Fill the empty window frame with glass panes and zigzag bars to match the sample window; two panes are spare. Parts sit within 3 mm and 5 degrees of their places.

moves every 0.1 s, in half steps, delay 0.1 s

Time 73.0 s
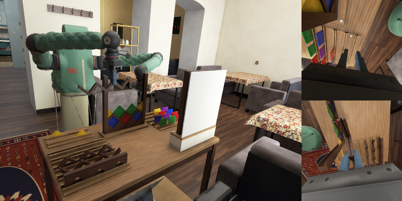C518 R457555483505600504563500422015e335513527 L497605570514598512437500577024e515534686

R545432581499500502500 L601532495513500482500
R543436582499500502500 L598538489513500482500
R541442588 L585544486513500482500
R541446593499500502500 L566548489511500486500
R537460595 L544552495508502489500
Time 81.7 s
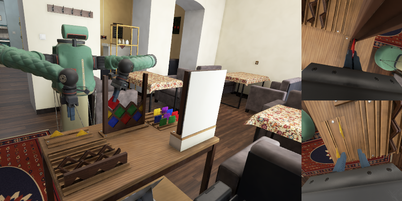C518 R404604468500600500563500422036e285529510 L452588504473594478436500577002e500536639

hold
hold
R500496503 L500498503
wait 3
L498502503
L498506503
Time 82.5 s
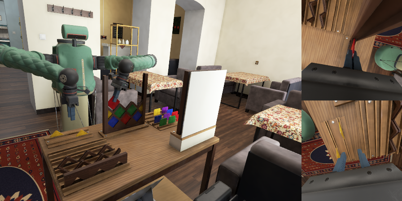C518 R404604468500600500563500422036e285529510 L452588504473594478436500577002e500536639

L498508503
L497508500
L497506500
L497506500
hold
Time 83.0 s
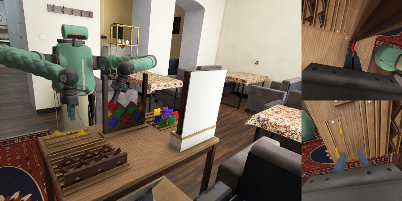C518 R404604468500600500563500422036e285529510 L451591504473594478436500577002e500537639

hold
hold
L500500503500500500522
hold
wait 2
L498494503
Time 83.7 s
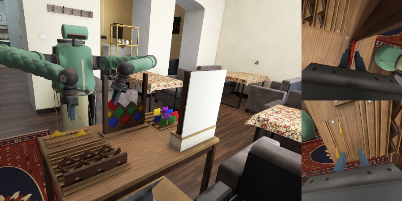C518 R404604468500600500563500422036e285529510 L451592504473594478437500577024e500538639

L498482503
L499466502e491492486
L499448504e490480487
L501438516
L508450549
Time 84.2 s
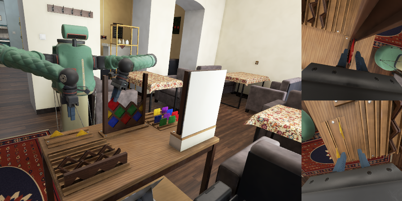C518 R404603468500600500563500422036e285528510 L452586504473594478437500577024e500534639

L517470585
L522496604
L524512608
L525524606
L528528603500500503500
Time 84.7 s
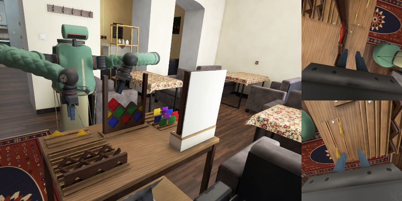C518 R404603468500600500563500422036e285529510 L456581525473594477436501577024e508532659

L535530596
L543532592499502502500
L557534585498502503500e519532584
L567534575499500504500e516534579
L578534566499500504500e512536571
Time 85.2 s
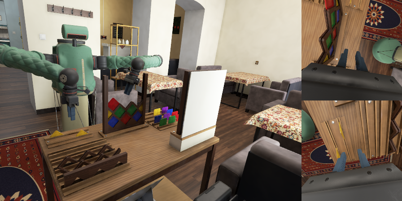C518 R404603468500600500563500422036e285529509 L467590550471593476437501578024e515540685

L581534558498500503500e508534566
L584536555498500503500e504528558
L585534551496500505500
L587532547496500505500
L588534546498500503500
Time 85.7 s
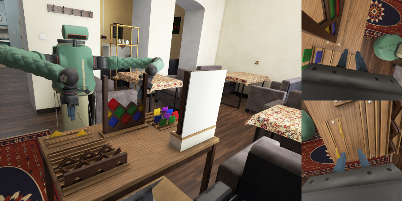C518 R404604468500600500563500422036e285529510 L490600565467591474437500577024e517547707

L588536546498500503500
L586538545495500504500e498518529
L585542543495500504500
L582544541
L563552532498500503500
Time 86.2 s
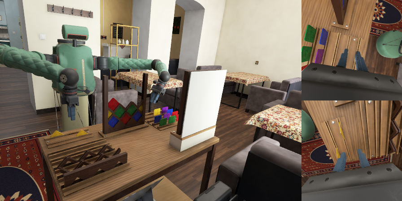C518 R404603468500600500563500422036e285529510 L514611577464588470437500578024e517553720

L544558521
L520556510
L500550500
L491538496
L492522497
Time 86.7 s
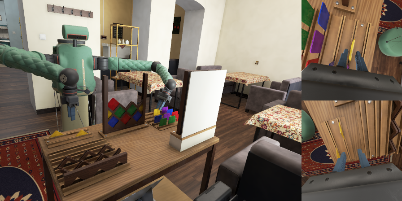C518 R404604468500600500563500422036e285529509 L524626582462587469437500578024e517558722

L496510499
hold
L497496500
hold
hold
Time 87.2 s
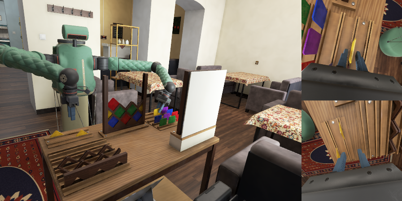C518 R404603468500600500563500422036e285529510 L523630581462587469437500578024e517559721

hold
L496496499
R494498501
hold
hold
L497496500
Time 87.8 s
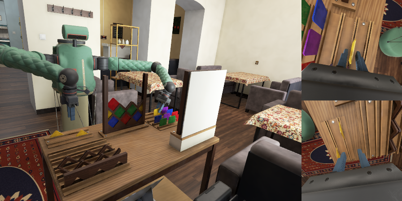C518 R404604468500600500563500422036e285529509 L523630581462587469437500578024e517559721

hold
L497496500500500500476
hold
hold
hold
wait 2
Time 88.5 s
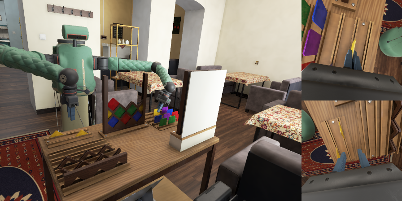C518 R404604468500600500563500422036e285529509 L523630581462587469437500578002e517559721

L497490500
L497478500
L496464499
L490450497501500498500
L476440492504500495500e502480477
L456434482507500490500e504472465
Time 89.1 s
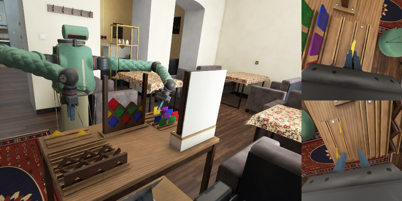C518 R404604468500600500563500422036e285529509 L522623581463588470437500578002e517558721

L438436473510500487500
L422444467514500485500
L416448465516500482500
L410448463516500482500
L412450464514500481500e499462414
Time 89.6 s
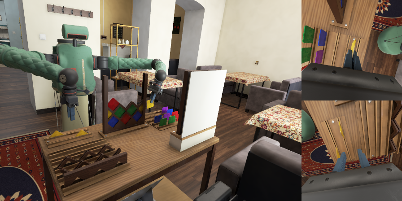C518 R404604468500600500563500422036e285529509 L506608573474594479437500577002e517550712

R499496502 L412450461514500481500e495454406
L414452458516500482500
L414454455517500480500
L421454449516500479500
L427452441514502481500
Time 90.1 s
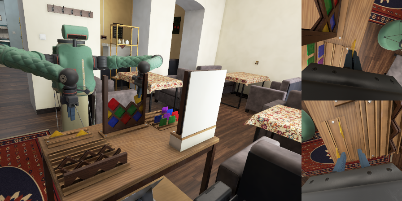C518 R404604468500600500563500422036e285529509 L483596562491599493436500577002e516538690

L438452429516500482500
L454456418516500482500e454454361
L469458407513500482500
L482462404512500484500
L488470406512500484500
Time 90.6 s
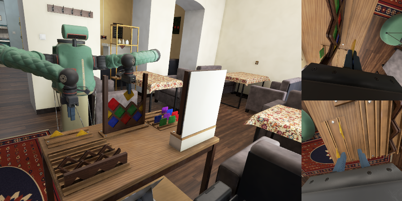C518 R404604468500600500563500422036e285529509 L469585542508599507437500577002e506525658

L493476412509500484500
L497490423507500488500
L502510441506500489500
L503524462503500492500
L503530482
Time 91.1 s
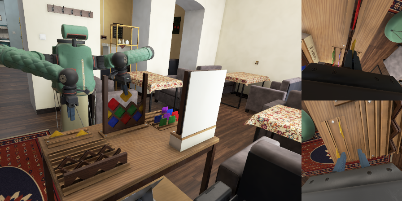C518 R404604468500600500563500422036e285529510 L468582520520597516436500577002e492521633

L502524497
L500516503
L499506504
hold
L499498502
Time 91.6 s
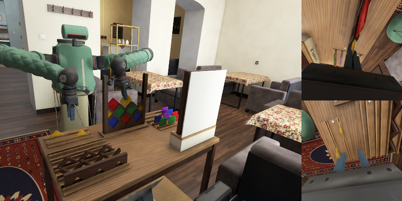C518 R404604468500600500563500422036e285529510 L468588517521596517437501577002e491524630

hold
hold
hold
hold
R502496504 L502498504
hold
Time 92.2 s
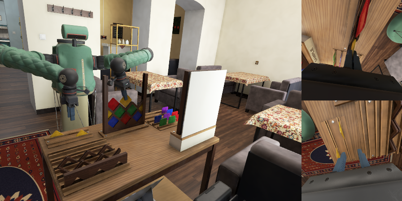C518 R404604468500600500563500422036e285529510 L468588517521596517437500577002e491524630

hold
hold
L498502503
L499506504
L499508504
L499508504
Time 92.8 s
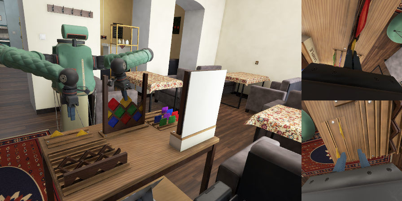C518 R404604468500600500563500422036e285529510 L468589517521596517437500577002e492524631

L499508502
L499506502
hold
hold
L500500503499500502522
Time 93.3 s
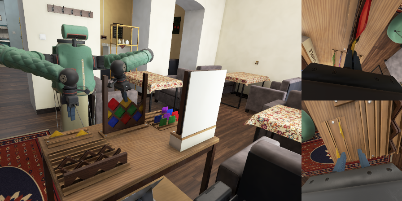C518 R404604468500600500563500422036e285529510 L468591517521596517437501577002e492525630

hold
hold
hold
hold
hold
hold
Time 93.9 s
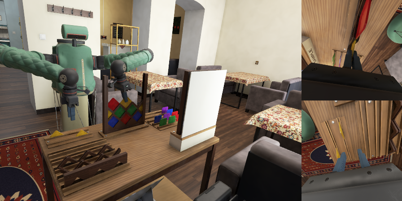C518 R404604468500600500563500422036e285529510 L468592517521596517437500577014e492525631

hold
L498488503
L498476503e489496484
L498460503
L499444504
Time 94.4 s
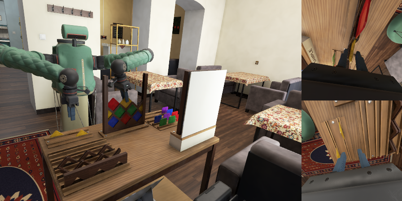C518 R404604468500600500563500422036e285529510 L468590518520597516437500577024e492524631

L504440525
L507446558498500503500
L513466587496500505500
L516490599495500506500
L516512602498500506500
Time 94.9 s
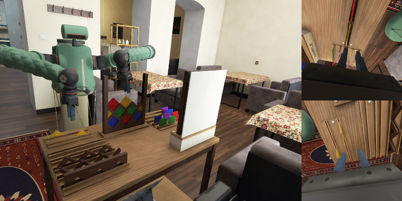C518 R404604468500600500563500422036e285529509 L470577528519597515437501577024e497519642

L517522600498500506500e542522581
L517524598496500505500
L519526599495500506500
L524528598497500508500
L529528594497500508500
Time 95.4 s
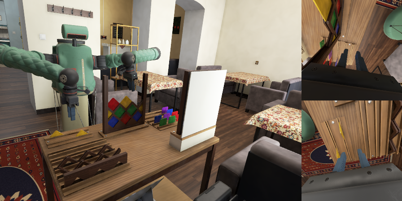C518 R404604468500600500563500422036e285529509 L475583554514598510437501578024e509523669

L532530594495500506500
L533530592495500506500e519532592
L535530591495500506500
L535528591495500506500
L535530591495500506500
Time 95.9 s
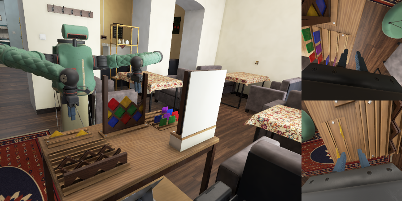C518 R404604468500600500563500422036e285529509 L485592581508600505437501578024e516534703

L536530589497500508500
L533528582497500508500
L529524574496500505500
L525520564496500505500
L519514552
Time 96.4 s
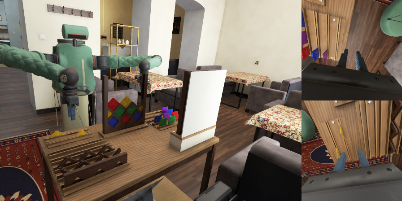C518 R404604468500600500563500422036e285529509 L493600601502600502437500578024e515543725

L514512541499498502500
L510508530499500502500
L505502516499500502500
hold
hold
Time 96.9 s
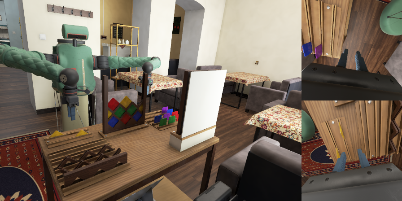C518 R404604468500600500563500422036e285529509 L498604611500600500437500577024e513548737

L497496500
hold
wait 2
R494496501 L496496499
hold
hold
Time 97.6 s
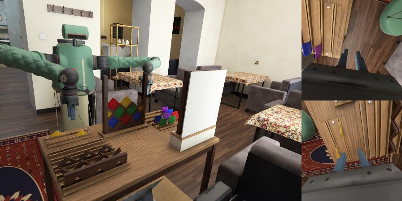C518 R404603468500600500563500422036e285529509 L498604611500600500437500577024e513548737

hold
hold
B502500500
B507501500
B512502500
B517503499
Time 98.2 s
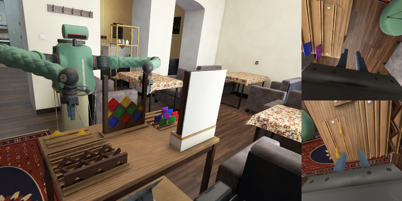C518 R405603467500600500563500422036e286529508 L498603610500600499437500577024e514548736

R498500499 B522503499
B525504499
B528504500
B531505499
B532505499
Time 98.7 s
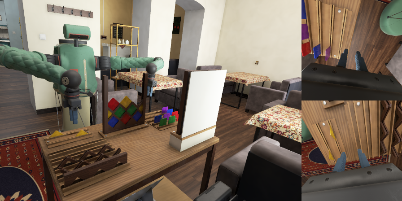C518 R412604457500600500563500422036e293529499 L506604600500600500437500577024e522548726

B533505499
B533505499
B532505499
B530505499
B528504499
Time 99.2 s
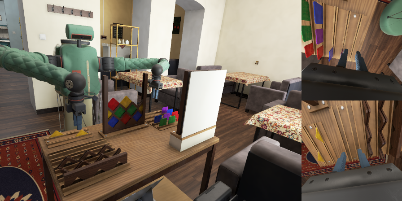C518 R422604444500600500562500422036e303529486 L517604586500600500437500578024e533548712

B524503499
B521503500
B516503500
B511502500
B506501500
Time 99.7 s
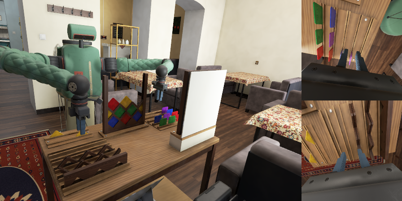C518 R429604434500600500562500422036e310529476 L524604576500600500437500578024e541548702

hold
hold
hold
hold
hold
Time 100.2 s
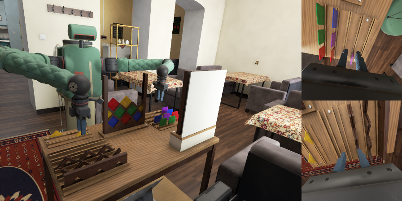C518 R430603433500600500562500422036e311529475 L525603575500600500437500578024e542548701

R503510500 L510500500498500503500
R508524499 L522502501495500506500
R515542496 L537506500491500508500
R521558495 L551510498489500512500
R522570494 L570518497487500518500
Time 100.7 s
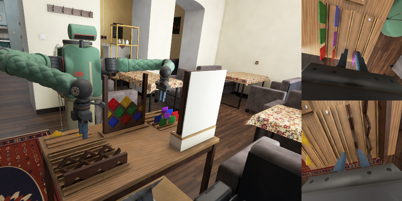C518 R433609432500600500562500422036e315532475 L530605575496600496437500578024e541549703

R519572494 L580524496483500520500
R512564497498498499500 L582530496483500520500
R504556501 L578538498483498520500
R500538500 L561544495485498517500
R497526500 L544548495489500512500
